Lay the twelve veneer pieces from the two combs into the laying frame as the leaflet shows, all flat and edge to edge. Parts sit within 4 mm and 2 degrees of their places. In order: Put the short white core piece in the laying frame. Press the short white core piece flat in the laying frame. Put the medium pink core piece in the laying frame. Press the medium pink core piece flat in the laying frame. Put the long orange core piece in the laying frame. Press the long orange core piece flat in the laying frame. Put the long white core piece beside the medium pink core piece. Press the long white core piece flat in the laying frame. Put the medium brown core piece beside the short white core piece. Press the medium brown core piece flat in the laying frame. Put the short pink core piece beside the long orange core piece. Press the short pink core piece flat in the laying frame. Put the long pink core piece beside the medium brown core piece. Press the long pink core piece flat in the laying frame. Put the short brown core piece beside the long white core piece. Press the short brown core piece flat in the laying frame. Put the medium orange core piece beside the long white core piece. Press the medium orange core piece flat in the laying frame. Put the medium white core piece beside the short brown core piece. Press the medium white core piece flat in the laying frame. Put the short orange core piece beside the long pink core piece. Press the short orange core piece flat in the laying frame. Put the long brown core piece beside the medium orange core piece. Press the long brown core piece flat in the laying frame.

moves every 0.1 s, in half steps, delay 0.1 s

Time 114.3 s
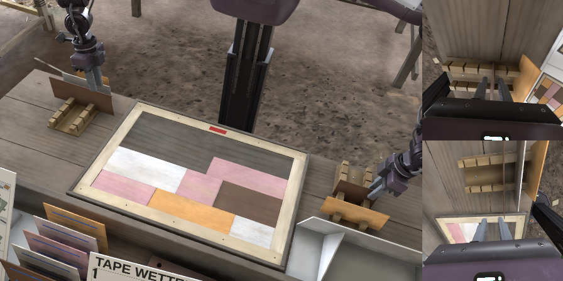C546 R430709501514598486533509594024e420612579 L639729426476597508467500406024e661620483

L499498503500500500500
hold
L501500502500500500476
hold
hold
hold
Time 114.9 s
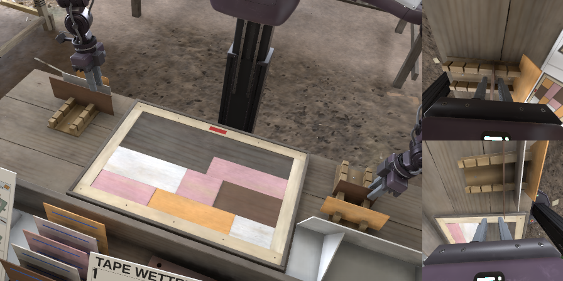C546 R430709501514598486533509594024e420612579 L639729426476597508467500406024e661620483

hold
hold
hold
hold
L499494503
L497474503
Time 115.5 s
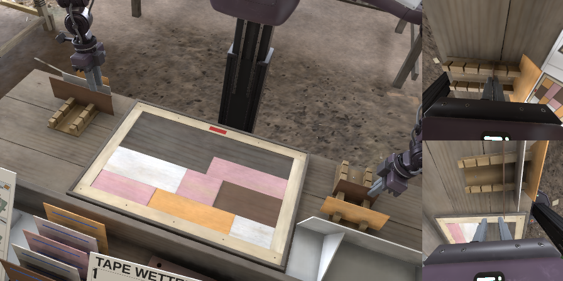C546 R430709501514598486533509594024e420612579 L639729426476597508467500406002e661620483

L491454505
L463450515
L433460527
L412476534
L403490537
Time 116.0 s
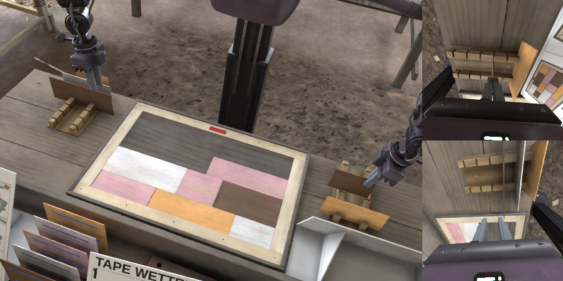C546 R430709501514598486533509594024e420612579 L629719430476597508467500405002e664616488

L399496538
L399496538
L401496537498500501500
L399498534494500502500
L399500532493502504500
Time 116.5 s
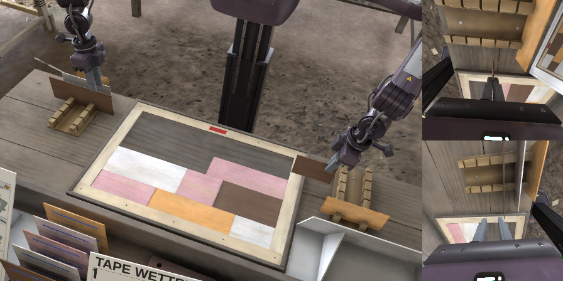C546 R430709501514598486533509594024e420612579 L601718439476597507467499405002e662619484

L398500530491502505500e477514470
L400502529489500506500e471512465
L399500527489500504500e464522461
L398500530489500504500e457530460
L398502530489500506500e450530458
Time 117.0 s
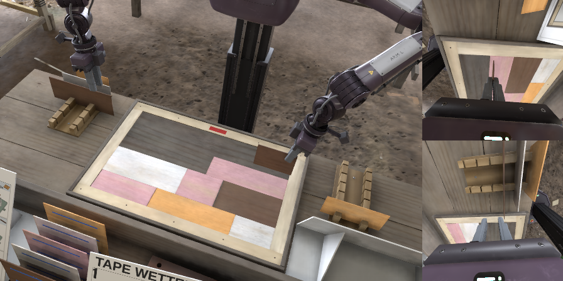C546 R430709501514598486533509594024e420612579 L572718447473596498467489406002e653624474

L399502527489500506500e443530456
L400500529489500504500e434532455
L400500529489500504500e427534457
L399502527489500504500e419534460
L399502527489500506500e413534466
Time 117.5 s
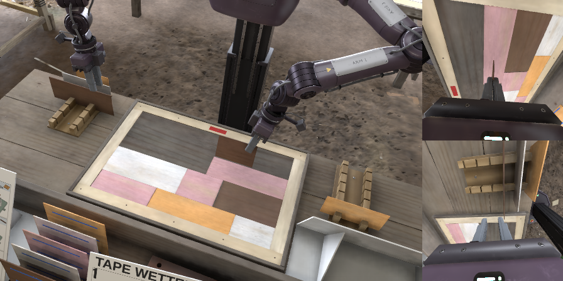C546 R429709501514598486533509594024e420612579 L543719454469594488468478408002e635633462

L400500529489500506500e408532472
L400500529489500504500
L400500529489500504500
L402500529489500504500
L402500529489500506500
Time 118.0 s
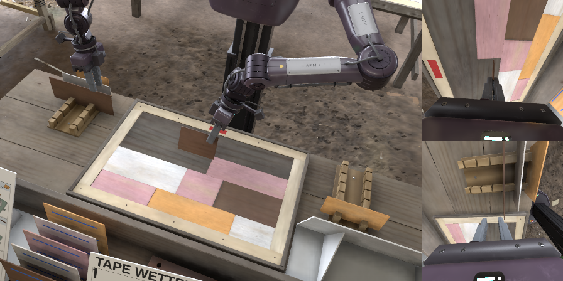C546 R429709501514598486533509594024e420612580 L514720462466591479469467411002e608642457

L402500529489500506500e399516506
L402500529489500504500
L407498525489500504500
L417500524491502505500
L430504519491502505500
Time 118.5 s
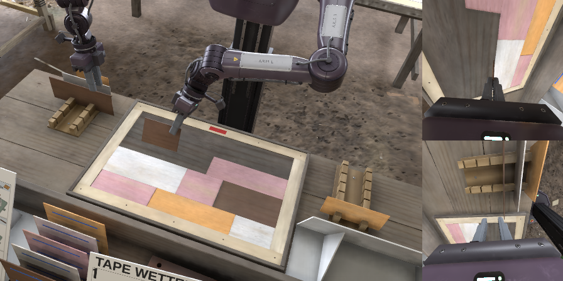C546 R429709501514598486533509594024e420612579 L487720468463588470470458415002e582646461

L446510516493500504500
L466522507
L485532501498500501500e476500510
L495532497
L499526496
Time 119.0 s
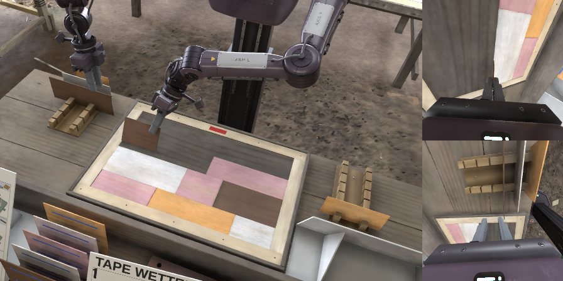C546 R429709501514598486533509594024e420612579 L475726471461586466470453417002e573647465

L504516499
hold
hold
hold
hold
hold
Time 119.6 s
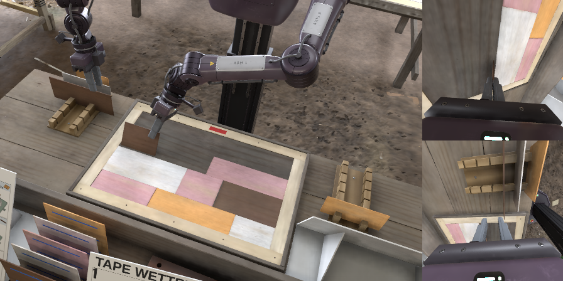C546 R429709501514598486533509594024e420612579 L475729470461585466470453417002e573648465

L504498499
L506498498
hold
hold
L503500501500500500522
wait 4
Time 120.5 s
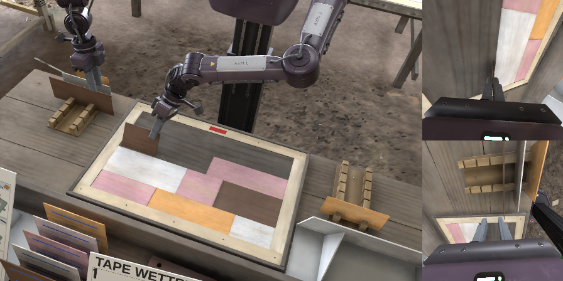C546 R429709501514598486533509594024e420612579 L476729470461585466470453417004e573648465

L503498501
hold
L505500509496500501500
L508504516492500503500
L510508524489500506500
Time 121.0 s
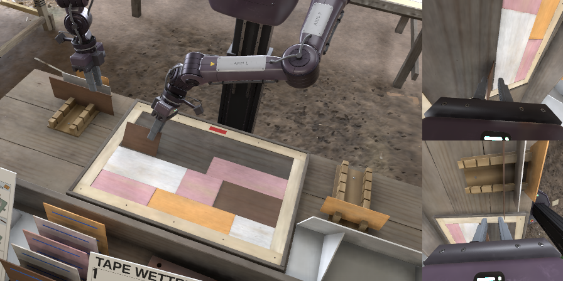C546 R429709501514598486533509594024e420612579 L476730471461585464470452418024e573648465

L513514527485500507500
L513520525489500504500
L510524524
L508524518
L507520515
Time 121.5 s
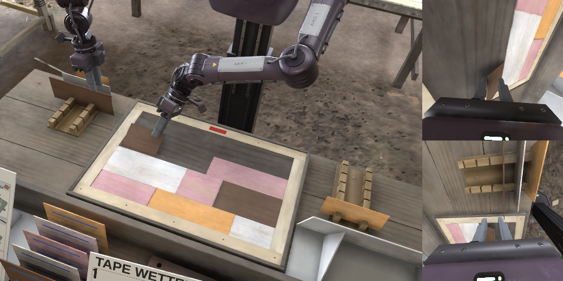C546 R429709501514598486533509594024e420612579 L479735477458580458472444422024e572650467

L509510520
L513502532
L505498509e494498500
L491498467e492486494
L488502458
